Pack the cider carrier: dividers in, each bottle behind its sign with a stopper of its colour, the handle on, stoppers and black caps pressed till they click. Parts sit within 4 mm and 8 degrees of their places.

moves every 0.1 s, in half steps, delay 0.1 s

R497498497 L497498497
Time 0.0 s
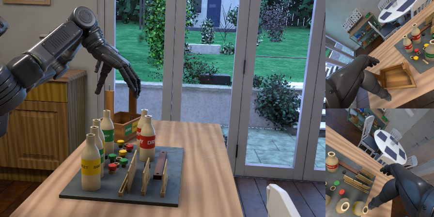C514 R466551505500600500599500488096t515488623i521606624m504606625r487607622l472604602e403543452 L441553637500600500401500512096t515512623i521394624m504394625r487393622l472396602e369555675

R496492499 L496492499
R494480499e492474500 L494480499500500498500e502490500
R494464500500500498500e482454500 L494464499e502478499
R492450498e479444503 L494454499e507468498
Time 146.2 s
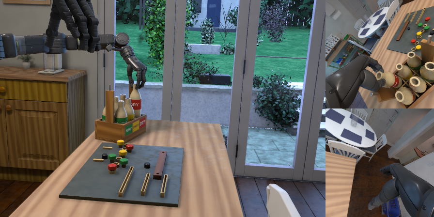C514 R456512417500600500585500447096t515488623i521606624m504606625r487607622l472604602e369500404 L468572651500600500420500560018t515471624i523439625m506437625r490458556l478458551e378524644

L498552499e504506498
L499548497
L497540498t501482494i499508497m500510496
L497526498t500494499i500503500m500503499
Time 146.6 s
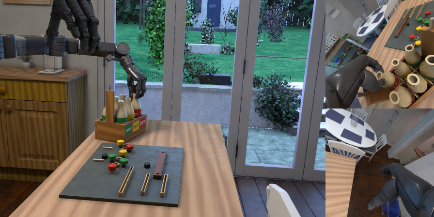C514 R456512417500600500585500447096t515488623i521606624m504606625r487607622l472604602e369499404 L469583651500600500420500560018t515471624i523439625m506437625r490458556l478458551e379526644

L497514498t500501500i500499500m500499500
Lt500501500i500499500
Lt500501500i499498500m500498500
Lt500502500i500497500m500498500
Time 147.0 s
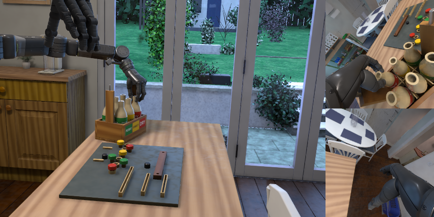C514 R455512416500600500585500447096t515488623i521606624m504606625r487607622l472604602e369499404 L469586651500600500420500560021t515473624i524438625m506436626r490458556l478458551e379527643

Lt500504500i500493500m500495500r500501501l500501501
Li500493500r501503503l500500503
Lt500501500i500495500r500502506l500501503
L497490498t500501500m501498500l501502506
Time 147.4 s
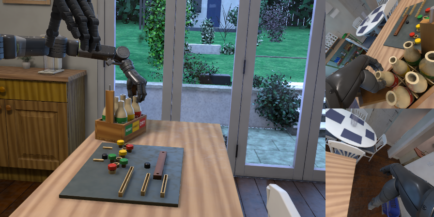C514 R456512417500600500585500447096t515488623i521606624m504606625r487607622l472604602e369499404 L469586651500600500420500560029t515476624i524432626m506432626r490459557l478459552e379527643

L497466498t500503500i500496500m501496500r500500503
L500438493500498500500r500500502l500500503
L505426468500488500500r500500502l500500502
L512434437500480500500r500500502
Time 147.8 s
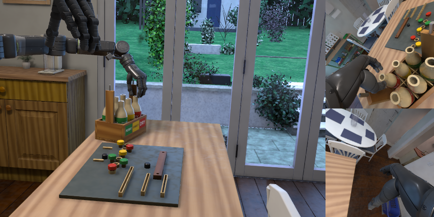C514 R456512417500600500585500447096t515488623i521606624m504606625r487607622l472604602e369499404 L469580650500600500420500559036t515478624i524428626m507428626r490460562l478461558e378526644

L518466413500476500500r500500502
L518502396500476500500r500500502l501500501
L509522389500474500500
L496528390500474500500
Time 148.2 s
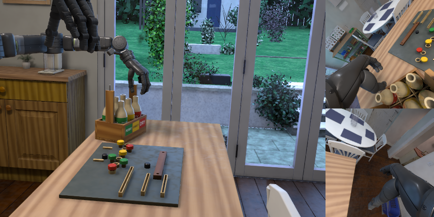C514 R456512417500600500585500447096t515488623i521606624m504606625r487607622l472604602e369499404 L473574631500600500410500544038t514479624i524427626m507427626r490460565l479461559e375524645

Re500502500 L481528393498474499500e492496505
L467528396498474499500
L458530400498474499500
L455540405500476500500
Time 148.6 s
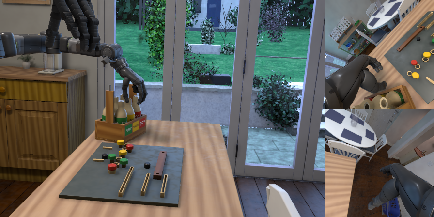C514 R456512417500600500585500447096t515488623i521606624m504606625r487607622l472604602e369500404 L468580608500600500403500526038t514479624i524427626m507427626r490460566l479461560e374524646

L459558417500480500500
L466578433498484499500
L474594454
L484596469
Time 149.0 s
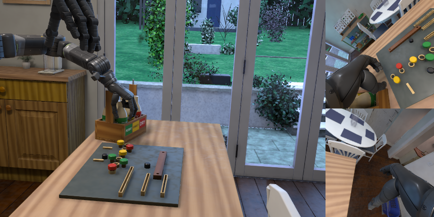C514 R456512417500600500585500447096t515488623i521606624m504606625r487607622l472604602e369500404 L461595592500600500401500513038t515479624i524427626m507427626r490460566l479461560e376526645

L490580485e528512484
L494554494
L498524499500500500500
L496508500
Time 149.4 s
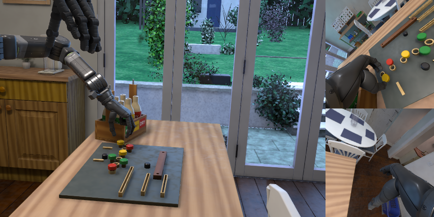C514 R456512417500600500585500447096t515488623i521606624m504606625r487607622l472604602e369500404 L459611589500600500401500513038t515479624i524427626m507427626r490460566l479461560e382529642

hold
L498496499
hold
hold
L500496500
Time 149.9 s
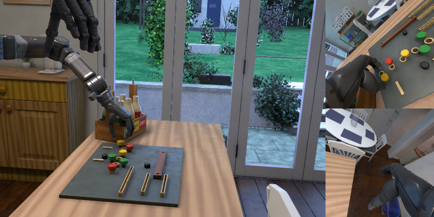C514 R456512417500600500585500447096t515488623i521606624m504606625r487607622l472604602e369500404 L459611589500600500401500513038t515479624i524427626m507427626r490460566l479461560e382530642

L502496501
hold
hold
hold
L497510498500498500500
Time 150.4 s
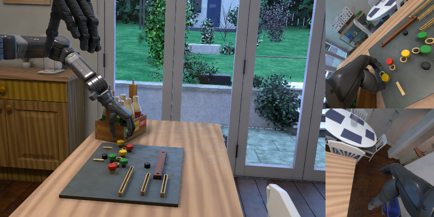C514 R456512417500600500585500447096t515488623i521606624m504606625r487607622l472604602e369500404 L460611589500600500401500513038t515479624i524427626m507427626r490460566l479461560e382529641

L497522498t500497500i500504500m500503500
L497528498t500495500i500506500m500506500
L498524499t500495500i500506500
Lt500495500i500506500m500506500
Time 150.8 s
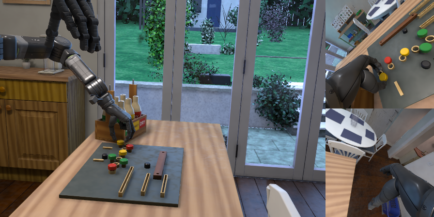C514 R456512417500600500585500447096t515488623i521606624m504606625r487607622l472604602e369500404 L459615589500600500401500512033t515477624i524430626m507429626r490460566l479461560e384531641

L497502501t500496500i500506500m500506500
Lt500496500i500506500m500506500
Lt500501500m500500499
Lt501492498i499503499m500503498l500500499
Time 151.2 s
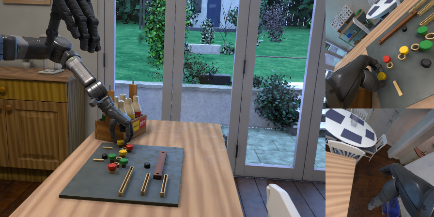C514 R456512417500600500585500447096t515488623i521606624m504606625r487607622l472604602e369500404 L459617589500600500401500512024t515474625i524436626m507435626r490460566l479461560e384532640

L498498499t502485496i499505498m499506497r500500497l500500497
Lt502482495i499506497m499507497
Lt501487497i499506498m499506498r500500497
Lm500506498r500500497l501499498
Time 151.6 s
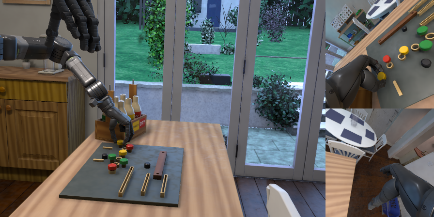C514 R456512417500600500585500447096t515488623i521606624m504606625r487607622l472604602e369500404 L459617589500600500401500512022t515473624i524437626m506435625r490460564l479461557e384532640

Ll501499498
L498492499r500500497l501499498
L498470499r500500497l500500498
L498442499
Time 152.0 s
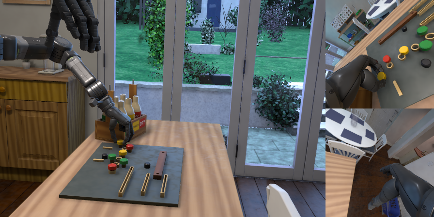C514 R456512417500600500585500447096t515488623i521606624m504606625r487607622l472604602e369500404 L459617589500600500401500512022t515473624i523437625m506435625r490460561l479460555e384531640

L500416504r500499497l500500498
L504400509
L507396519
L515400530t500487496r500499499l500499499
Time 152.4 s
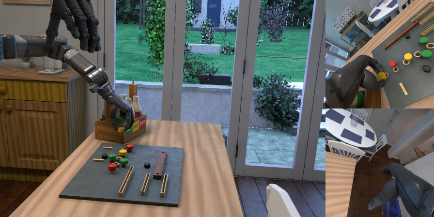C514 R456512417500600500585500447096t515488623i521606624m504606625r487607622l472604602e369500404 L460601590500600500401500512022t515473624i523437625m506435625r490460558l479460553e379528643

L524416549l500499499
L533432569t500487497r500499499
L535448582r499499499l500499499
L527460591
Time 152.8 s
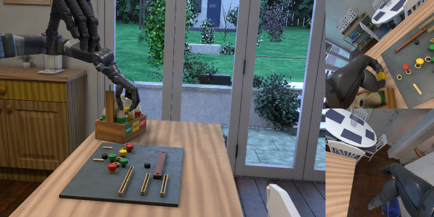C514 R456512417500600500585500447096t515488623i521606624m504606625r487607622l472604602e369500404 L465583600500600500401500512022t515473624i523436625m506435625r490459557l478459552e375525646

L510464595t501484496i499508498m500508498r500498499
L491464595t501483495i499509497m500508497
L475466592r500499500
L465472584
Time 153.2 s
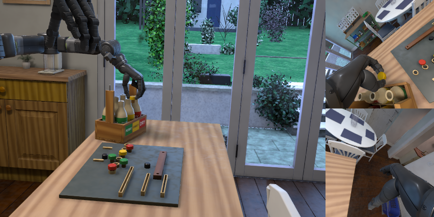C514 R456512417500600500585500447096t515488623i521606624m504606625r487607622l472604602e369500404 L468575621500600500401500512022t514473624i524437625m507435626r490457556l478458551e369525648

L471488564t502483495
L480500541
L489504519
hold
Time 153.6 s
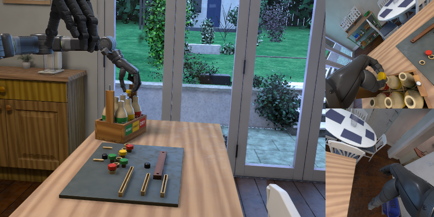C514 R455512417500600500585500447096t515488623i521606624m504606625r487607622l472604602e369500404 L463573635500600500401500512021t514473624i524437625m507435625r490457556l478458551e362526650

L499498497
hold
hold
hold
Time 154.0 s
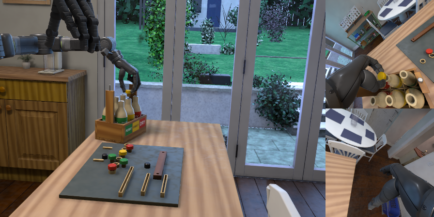C514 R456512417500600500585500447096t515488623i521606624m504606625r487607622l472604602e369500404 L462573636500600500401500512021t515473624i524437625m507435625r490457556l478458551e361527650

L497498498
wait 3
L498502496502500497500t503473491i498513496m499513495
L498508496504500493500t504463484i497518493m499518492
L498512496t505463483
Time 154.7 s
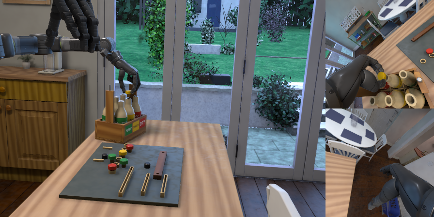C514 R456512417500600500585500447096t515488623i521606624m504606625r487607622l472604602e369500404 L462574636501600501401501512021t515472624i524437625m506436625r490457556l478458551e361527650

L497514498t505462483i497519493m499519492
L498516499i497520492
L498518499m498520491
L499518497
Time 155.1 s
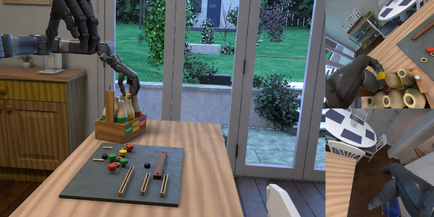C514 R456512417500600500585500447096t515488623i521606624m504606625r487607622l472604602e369500404 L462578636503600502401503512020t515471624i525437625m507435626r490457556l478458551e360527651

L497518498
L496522500
L497528501
L499528502
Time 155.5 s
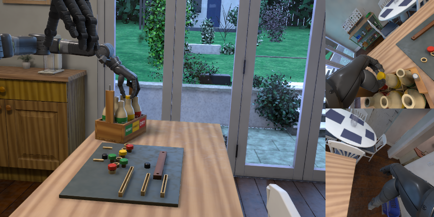C514 R455512416500600500585500447096t515488623i521606624m504606625r487607622l472604602e369500404 L462579635504600501401504512019t515471624i525439625m504436625r490457556l478458551e360527651

hold
L499526502
hold
L499524502t503471489i497513495m501514494
L499520502t501490498i499504499m501505499
L499514502t500501500i500499500m500499500
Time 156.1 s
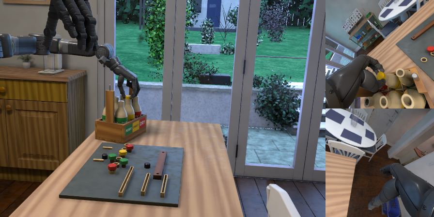C514 R455512416500600500585500447096t515488623i521606624m504606625r487607622l472604602e369500404 L462580635504600502401504512019t515471624i525439625m504436625r490457556l478458551e360527651

L499506502t500501500i500499500
L499498502t500501500i500498500m499498500
L498492499t500501500i500498500m500498500
Lt500504500i500494500m500495500r500501501l500501501
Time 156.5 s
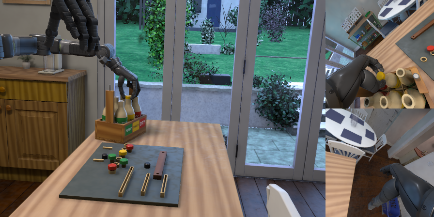C514 R456512417500600500585500447096t515488623i521606624m504606625r487607622l472604602e369500404 L462580636503600502401503512023t515474624i525437625m504434625r490457556l478458551e360527651

Li499493500m502495500r500501502l501502504
L498494499i499495500m502497500r500502506l500501503
L498492499i499497500m502498500r500501504l501502505
L499470497500502500500t501502500i499497500m501497500r500501507l500500503
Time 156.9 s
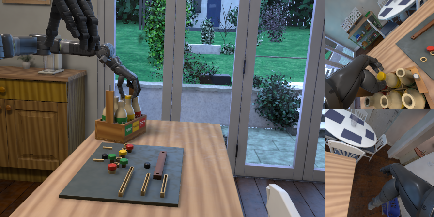C514 R456512417500600500585500447096t515488623i521606624m504606625r487607622l472604602e369500404 L462579636503600502401503512033t514477624i525430625m505429625r490458558l478459554e360527651

L501450491l500500503
L506462459500506500500r500501504l500500502
L513488421499508502500t500501500
L513504401501508503500
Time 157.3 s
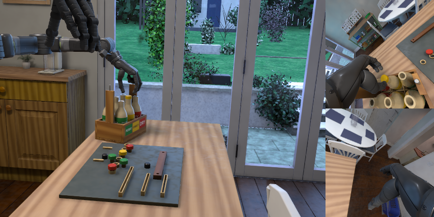C514 R456512417500600500585500447096t515488623i521606624m504606625r487607622l472604602e369500404 L463573632503600501401503514037t515479624i524428625m506426625r490460565l478460557e361527650

L512508395501510503500l501500501
L512510395499510502500
L509510396497510501500
L508518397499508502500l500501501
